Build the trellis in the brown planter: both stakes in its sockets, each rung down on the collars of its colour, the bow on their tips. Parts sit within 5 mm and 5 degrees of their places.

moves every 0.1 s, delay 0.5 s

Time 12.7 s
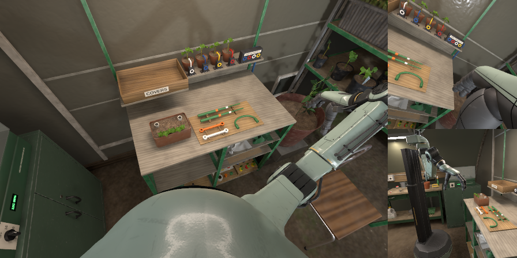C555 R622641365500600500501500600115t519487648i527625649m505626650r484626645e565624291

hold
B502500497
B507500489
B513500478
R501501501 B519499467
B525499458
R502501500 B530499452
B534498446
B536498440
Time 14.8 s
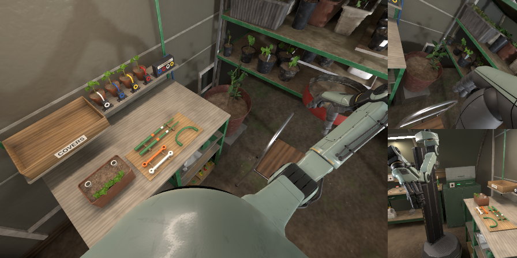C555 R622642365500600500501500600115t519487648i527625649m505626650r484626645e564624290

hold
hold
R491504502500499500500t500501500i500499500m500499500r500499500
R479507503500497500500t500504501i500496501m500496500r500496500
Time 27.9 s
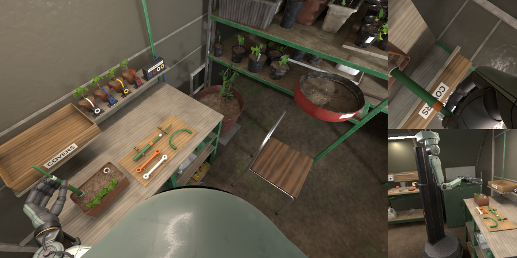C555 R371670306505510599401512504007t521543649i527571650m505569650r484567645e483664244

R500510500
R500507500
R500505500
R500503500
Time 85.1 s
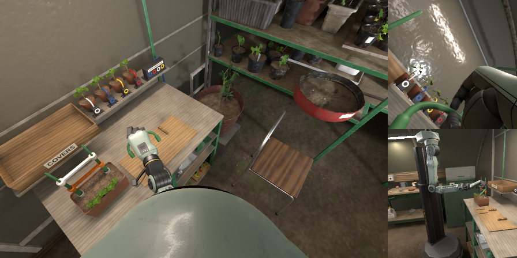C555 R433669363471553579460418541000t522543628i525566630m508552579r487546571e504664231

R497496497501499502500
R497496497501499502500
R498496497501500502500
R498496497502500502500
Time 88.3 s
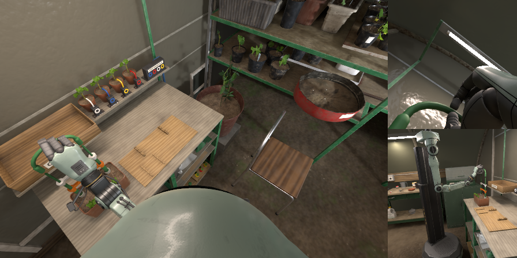C555 R380624324422492561510400499000t522543628i525566630m508552579r487546571e496665245

hold
hold
R500499500
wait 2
R501500500
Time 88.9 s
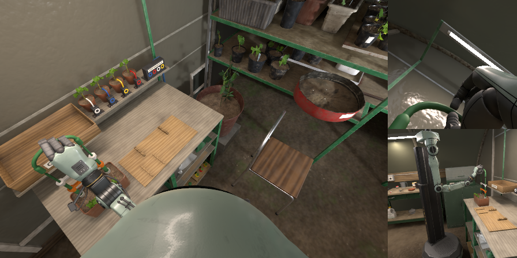C555 R380624324421492561509400499000t522543628i525566630m508552579r487546571e496665245

hold
R501504499500500502500
R501508499501499503500
R500509499
R500508500500500501500
R500508500
R500508500
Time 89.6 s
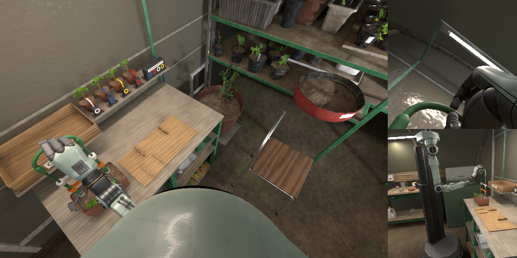C555 R380624324421492561509400499000t522543628i525566630m508552579r487546571e496665245

R500509500501500500500
R501509499501500501500
R501507500501500502500
R501506500
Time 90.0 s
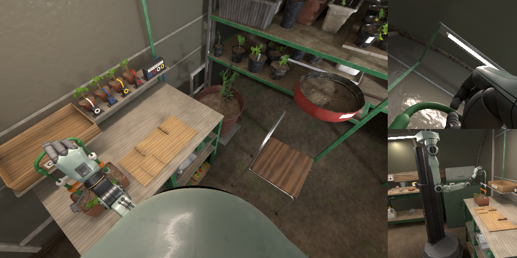C555 R381627323421490560512401499000t522543628i525566630m508552579r487546571e496665245

R501504500501500501500
R500503499
hold
R500500500
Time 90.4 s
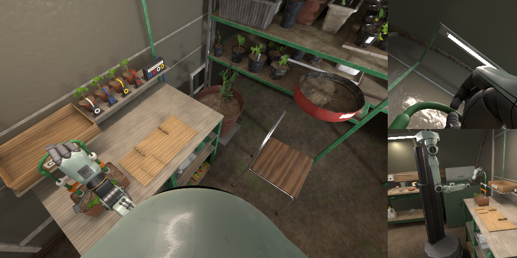C555 R381631323421488560513401498000t522543628i525566630m508552579r487546571e496665245

hold
hold
Rt501508496i501492496
Rt501503499i501497499
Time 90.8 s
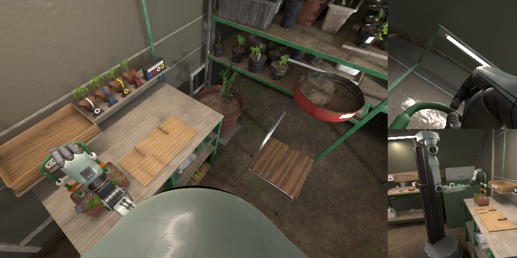C555 R381633323421486560515401497000t522543628i525566630m508552579r487546571e495665246

Rt500499500i501500500
Ri500501500
hold
Rt500499499i499501499
Rt500497499i499502499
Rt500493501i499508499m500500503r500501502
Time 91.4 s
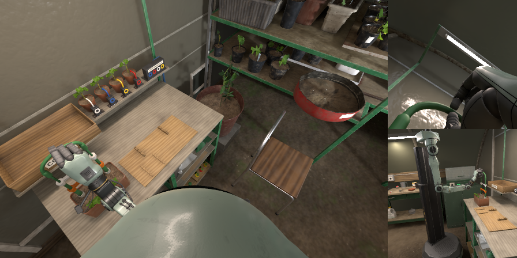C555 R381633323421486560515401497000t522542628i525567631m508552579r487546571e495665246

Rt501490501i499512500m500500506r500501505
Rt500489501i498513500m500500507r500502507
Rt501491501i499510500m500500507
Rt500496500r500502504
Rm500501503
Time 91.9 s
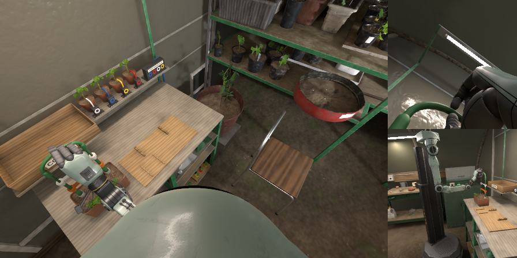C555 R381633323421486560515401497002t522540628i524569630m508552579r487546571e495665246

R501500499
R502500498
R506500495m500500501
R511500492
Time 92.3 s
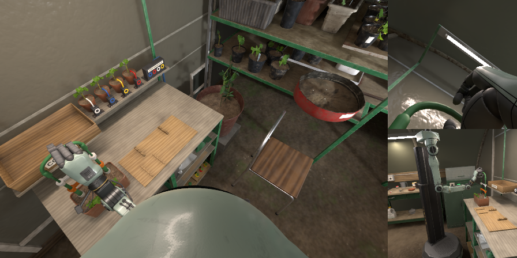C555 R381633323421486560515401497020t522528629i523583630m508552586r487547577e495665246

R520500485
R527499480
R529500478
R528500479
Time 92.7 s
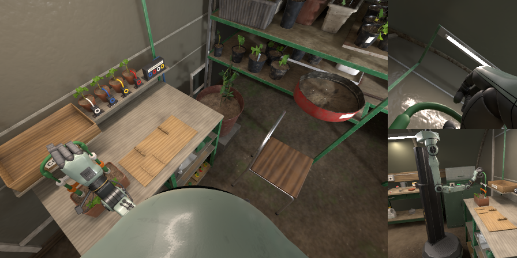C555 R382633323421486560515401497023t522527629i523585630m508553589r487549579e496665245

R522500483
R514500489
R507500495
hold
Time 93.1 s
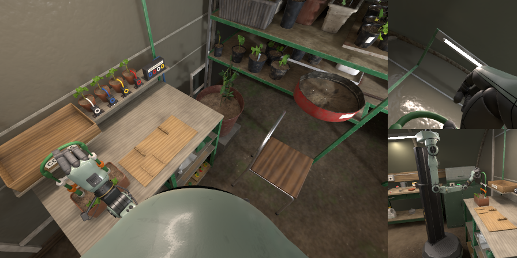C555 R390633317421487560514401497023t522527629i523585630m508552590r487549579e504665239

R500500500
hold
hold
hold
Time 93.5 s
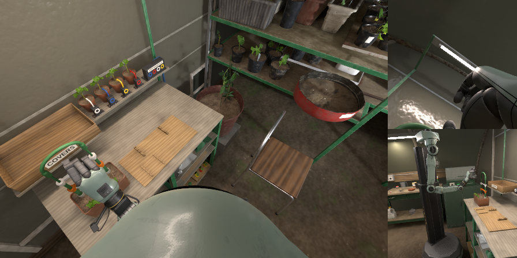C555 R399633309421486560515401497023t522527629i523585630m508552590r487549579e514664233

hold
hold
hold
hold
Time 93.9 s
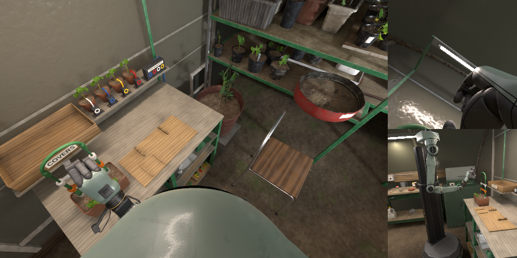C555 R400633309421486560515401497023t522527629i523585630m508552590r487549579e515663233

hold
hold
hold
hold
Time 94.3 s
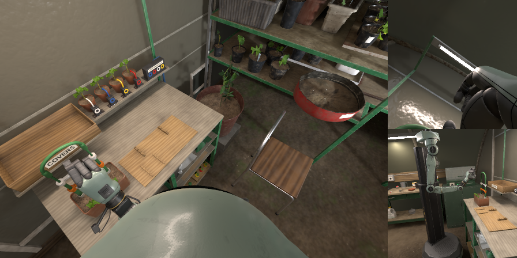C555 R400633309421486560515401497023t522527629i523585630m508552590r487549579e515663233

done
